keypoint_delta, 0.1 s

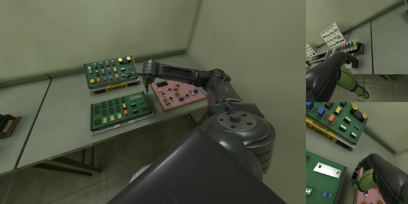R -40 445 479, 1 100 -1, -15 1 99, 16, tips 15 26 124, 16 68 125, 7 45 63, -10 42 56, -22 41 51. L -552 261 33, 1 100 0, 74 -1 -67, 96, tips 15 12 123, 21 -106 124, 4 -106 125, -13 -107 122, -28 -104 102. Base. Head -36 51. Camera 523, 0 77 63, 100 0 0

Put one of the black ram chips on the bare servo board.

R441501479500499517501499486t501511497i501489497m500500500r500500500l501499500 L500500500500500499500500499 B500500500
